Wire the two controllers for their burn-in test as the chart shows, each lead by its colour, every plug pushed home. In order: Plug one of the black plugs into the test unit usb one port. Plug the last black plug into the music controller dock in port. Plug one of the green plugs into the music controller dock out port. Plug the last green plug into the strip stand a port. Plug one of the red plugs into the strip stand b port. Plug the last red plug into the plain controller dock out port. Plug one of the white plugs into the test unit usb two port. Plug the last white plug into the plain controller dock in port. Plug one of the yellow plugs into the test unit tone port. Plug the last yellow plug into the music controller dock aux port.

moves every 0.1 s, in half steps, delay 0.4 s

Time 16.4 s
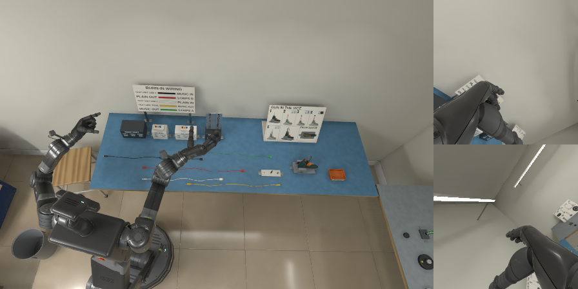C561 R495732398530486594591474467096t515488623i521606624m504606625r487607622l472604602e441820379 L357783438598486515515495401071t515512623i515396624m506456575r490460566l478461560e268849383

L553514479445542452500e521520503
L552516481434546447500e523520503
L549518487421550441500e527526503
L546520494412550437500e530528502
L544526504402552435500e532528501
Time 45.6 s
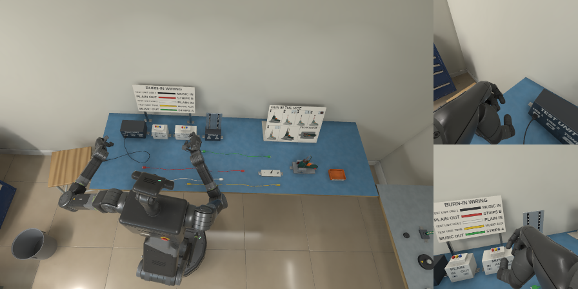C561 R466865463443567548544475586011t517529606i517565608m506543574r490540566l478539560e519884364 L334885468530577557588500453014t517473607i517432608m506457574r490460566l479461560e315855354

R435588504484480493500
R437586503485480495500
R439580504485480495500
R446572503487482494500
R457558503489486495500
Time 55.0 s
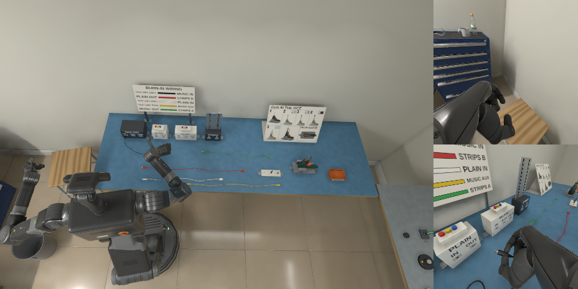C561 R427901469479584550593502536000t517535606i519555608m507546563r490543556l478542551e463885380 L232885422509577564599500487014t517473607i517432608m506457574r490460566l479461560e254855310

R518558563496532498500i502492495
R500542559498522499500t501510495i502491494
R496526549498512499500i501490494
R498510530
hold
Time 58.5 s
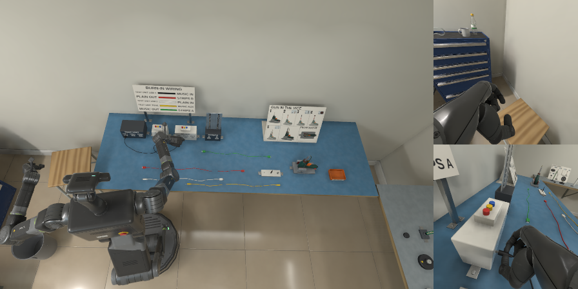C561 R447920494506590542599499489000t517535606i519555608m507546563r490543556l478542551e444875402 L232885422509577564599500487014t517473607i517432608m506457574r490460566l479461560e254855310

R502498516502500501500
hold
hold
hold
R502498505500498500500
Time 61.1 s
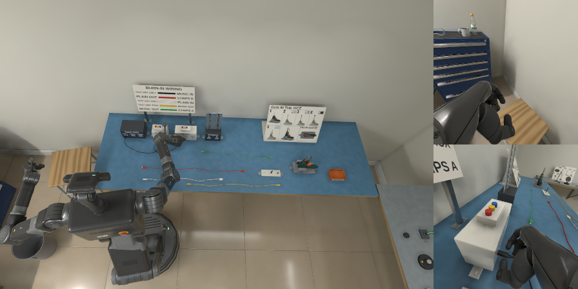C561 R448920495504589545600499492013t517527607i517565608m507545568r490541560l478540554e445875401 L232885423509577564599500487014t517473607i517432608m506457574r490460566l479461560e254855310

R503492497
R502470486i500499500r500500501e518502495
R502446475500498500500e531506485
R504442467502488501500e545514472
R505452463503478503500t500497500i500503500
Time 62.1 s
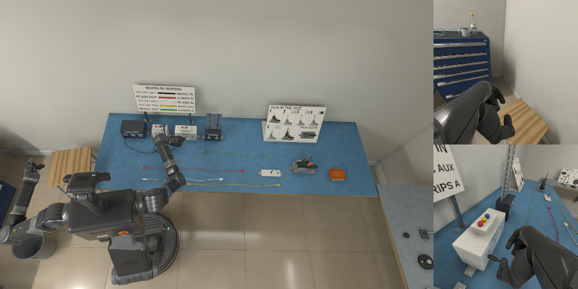C561 R448908488498589546600500503012t518528607i517566608m507544574r490540566l479539559e454878395 L232886423509577564599500487014t517473607i517432608m506457574r490460566l479461560e254855310

R537492475507462505500e585480441
R540496478507464505500
R541500481507464505500
R542504484507462505500
R543506486507462505500
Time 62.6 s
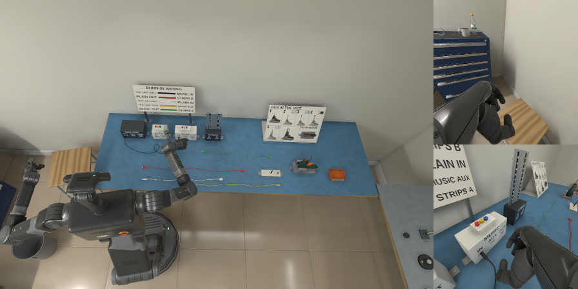C561 R453903480479585548593502536015t518526607i517568608m507544574r490540566l479539559e472879381 L232885423509577564599500487014t517473607i517432608m506457574r490460566l479461560e254855310

R543508486505464502500
R542508488504464502500
R542508488502462501500
R542508488501462498500
R538512488501462498500
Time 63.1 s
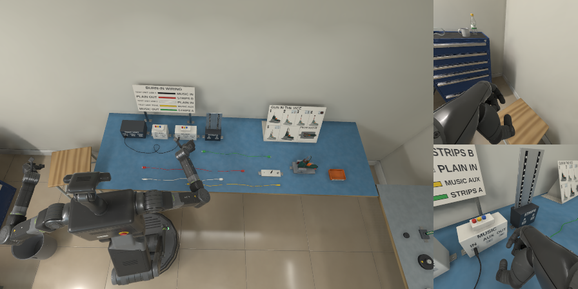C561 R461904476462582543578503562015t518526607i517568608m507544574r490540566l479539559e491871367 L232885422509577564599500487014t517473607i517432608m506457574r490460566l479461560e254855310

R538512488500462500500
R537512490500466500500
R536510492500470500500e515456511
R534512493501470498500e500496504
R532512492501468498500e489528500
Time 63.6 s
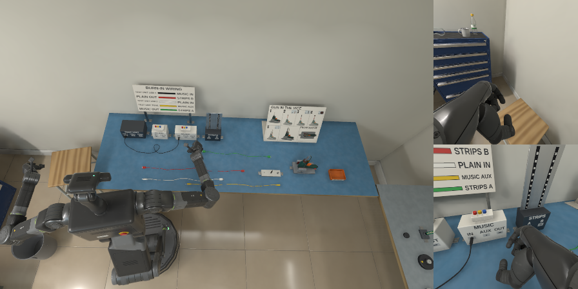C561 R472907471449581528550501587015t518526607i517568608m507544574r490540566l479539559e505854362 L232885422509577564599500487014t517473607i517432608m506457574r490460566l479461560e254855310

R530514491503464499500e478548499
R533516490502462501500e472552509
R528512491502468501500
R513506495500482500500
R503502499501492498500
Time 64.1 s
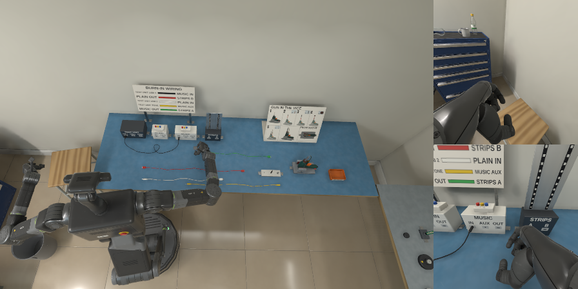C561 R482910469444582513524501597015t518526607i517568608m507544574r490540566l479539559e508847365 L232885422509577564599500487014t517473607i517432608m506457574r490460566l479461560e254855310

hold
hold
hold
hold
hold
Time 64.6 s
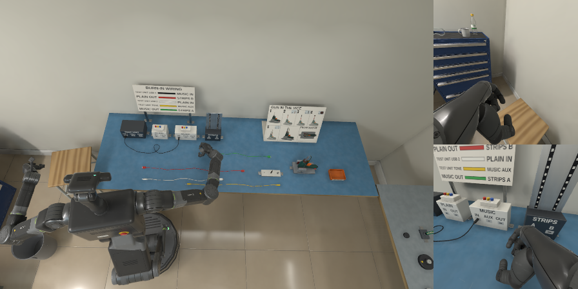C561 R486913467442582503505499600015t518526607i517568608m507544574r490540566l479539559e503855367 L232885423508577564599500487014t517473607i517432608m506457574r490460566l479461560e254855310

R497500501
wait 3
B500497500
B498487499
B496473499
B495462498
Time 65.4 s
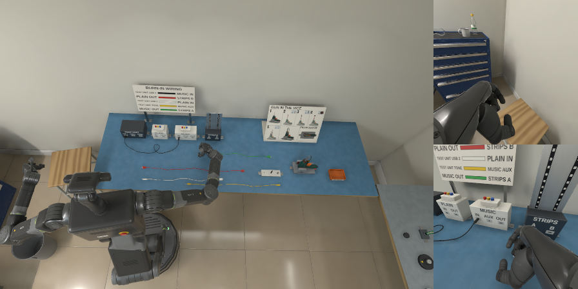C561 R486913467443582503505499600015t518526607i517568608m507544574r490540566l479539559e503855367 L232885422508577564599500487014t517473607i517432608m506457574r490460566l479461560e254855310

B494458498
B495463498
B497475499
hold
hold
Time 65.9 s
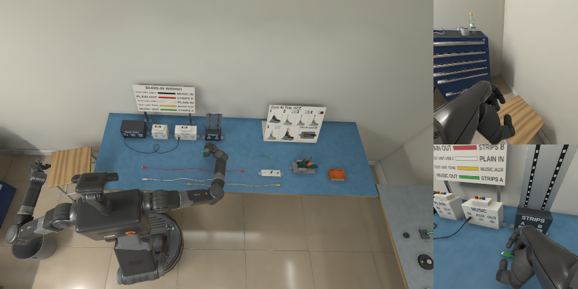C561 R495912467443582504505499600015t518526607i517568608m507544574r490540566l479539559e513855367 L241886423509577564599500486014t517473607i517432608m506457574r490460566l479461560e264855310

hold
hold
hold
hold
hold
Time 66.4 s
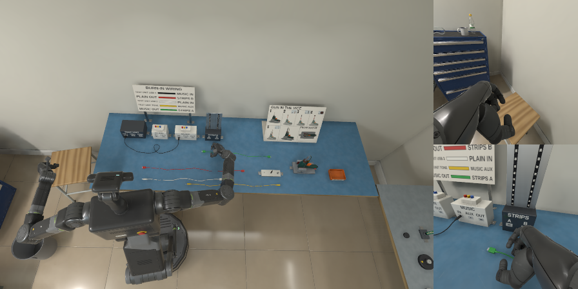C561 R507912467443582504505499600015t518526607i517568608m507544574r490540566l479539559e525854367 L253886424509577564599500486014t517473607i517432608m506457574r490460566l479461560e275855311

hold
hold
hold
R493506516
R489514535
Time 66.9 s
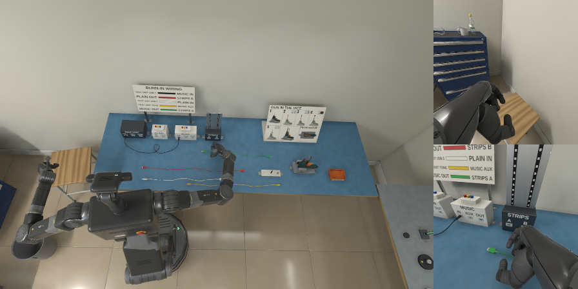C561 R508913467443582504506499600015t518526607i517568608m507544574r490540566l479539559e524855367 L254885424509577564599500486014t517473607i517432608m506457574r490460566l479461560e275855311

R484516541
R487512534498500499500
R491508520
hold
hold
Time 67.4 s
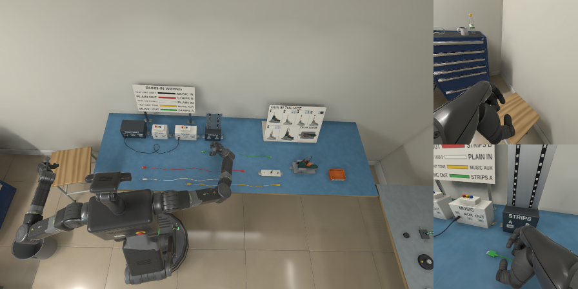C561 R506914470443582504505499600015t518526607i517568608m507544574r490540566l479539559e522857371 L253885424509577564599500486014t517473607i517432608m506457574r490460566l479461560e275855311

hold
hold
hold
R502498501
hold
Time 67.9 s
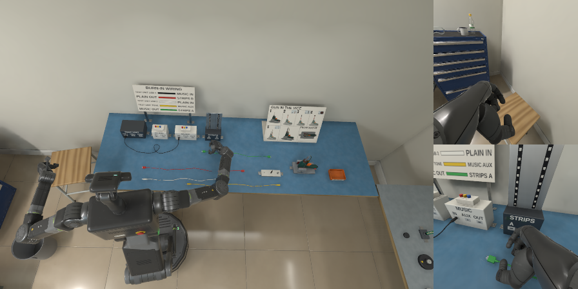C561 R504916475443582503505500600015t518526607i517568608m507544574r490540566l479539559e518859376 L253885424509577564599500486014t517473607i517432608m506457574r490460566l479461560e275855311

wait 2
R483518499499502488500
R465536500498504475500
R459546499499502473500
R467542501499502478500
R478536499499502487500
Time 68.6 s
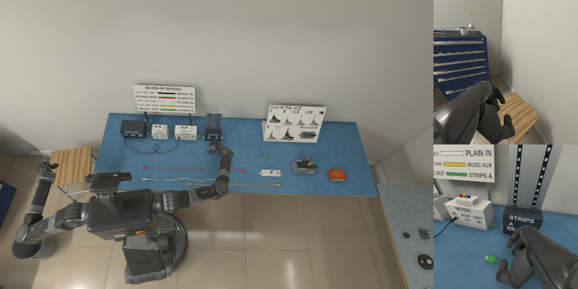C561 R505916475443582503505500600015t518526607i517568608m507544574r490540566l479539559e518859376 L253885424509577564599500486014t517473607i517432608m506457574r490460566l479461560e275855311

R491528500
R498516499
R500504500
hold
hold
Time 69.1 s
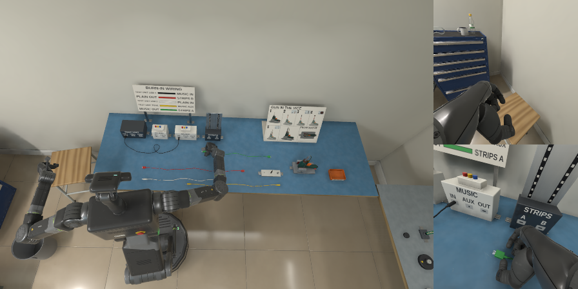C561 R498927475459591503508500600015t518526607i517568608m507544574r490540566l479539559e518860375 L253885424509577564599500486014t517473607i517432608m506457574r490460566l479461560e275855311

R500504500
R502508501t500503500i500497500
Rt500505500i500495500
Ri500495500
Ri500495500
Rt499502500i500495500
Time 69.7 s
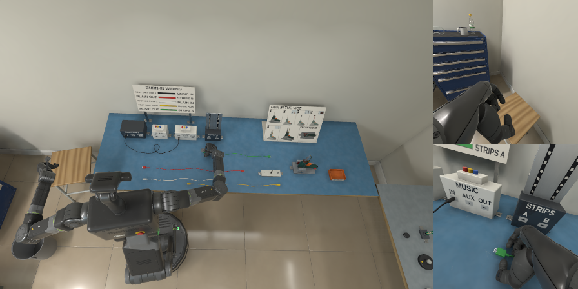C561 R497929475459591503508500600015t518526607i517568608m507544574r490540566l479539559e517861375 L253885424509577564599500486014t517473607i517432608m506457574r490460566l479461560e275855311

Rt499502500i500495500
Rt499503500i500495500
Rt499499499i500499499
R500504500500498500500t500502498i501497498m500500498r500500498l500501498
Rm500500497r500500497l501500497
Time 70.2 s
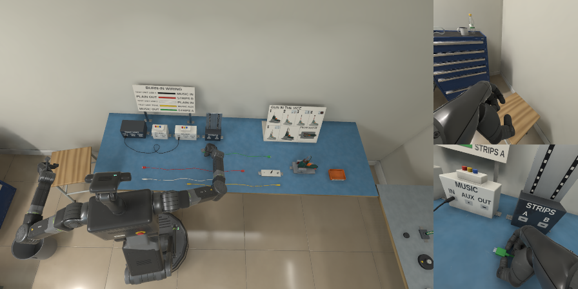C561 R498929475459591503508500600007t518531607i518561608m507544574r490540566l479539559e516861376 L253885424509577564599500486014t517473607i517432608m506457574r490460566l479461560e275855311

Rt500503499m500500497l501500497
Ri500497499m500500497r500500497l501501498
Rm500500497r500500497l500500498
hold
Rm500500497r500501498l500500498
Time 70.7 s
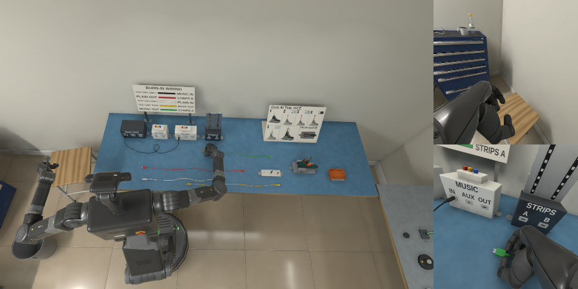C561 R498929475459591503507500600005t518531606i518559607m507544573r490540565l478539558e516861376 L253885424509577564599500486014t517473607i517432608m506457574r490460566l479461560e275855311

R500500500500502500500t500503499i501495498
R499482497500510500500t500506497i501492496m500500498r500501498
R497464497498518499500t501509496i502490495m500501498l500501498
R493456497498528499500t500505497i501493496m500501497r500501498
R485464495500536500500t501506497i502492496r500501498
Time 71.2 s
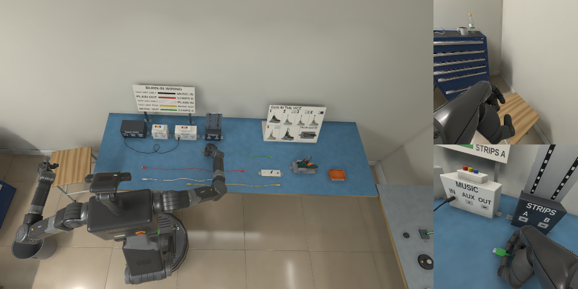C561 R498929475459591503507500600004t518532606i518559608m507544568r490540561l479539555e516861376 L253885424509577564599500486014t517473607i517432608m506457574r490460566l479461560e275855311

R475472491500538500500t501507496i502491495l500501499
R471476492499540502500t501508496i502490495m500500499r499501498l500501499
R469480491499540502500
R469486491502540501500
R466490492501540498500i502490494
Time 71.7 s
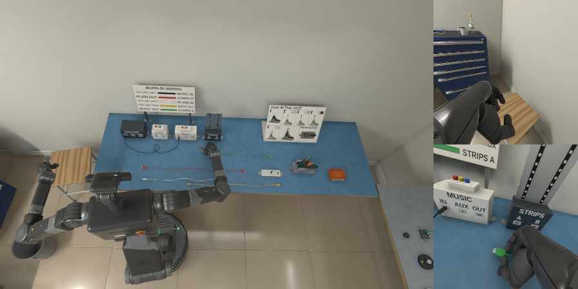C561 R496922474461592510526500597004t518533606i518559608m507545564r490542558l478541552e522856372 L253885424509577564599500486014t517473607i517432608m506457574r490460566l479461560e275855311

R466492492500540500500
R465494491500540500500
R465496491500540500500
R464496493500540500500
R465496495500540500500e447540521
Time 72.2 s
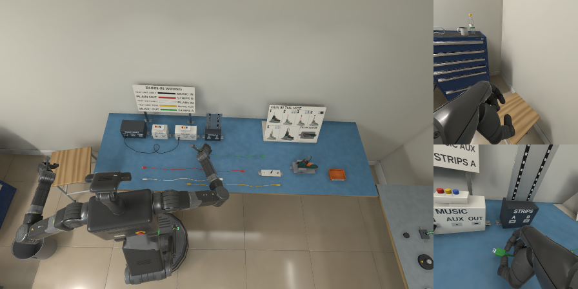C561 R489918472466591522555500584004t518533606i518559608m507545563r490542556l478542551e518863367 L253885424509577564599500486014t517473607i517432608m506457574r490460566l479461560e275855311

R461498498500540500500e441538529
R463502504498538499500t500507497i501491495r500501500e435536533
R467506512498538499500t500508496i501490494e428532538
R473508521500540500500t500507497i501491495e428524545
R483510528500540500500t501505497i502492496
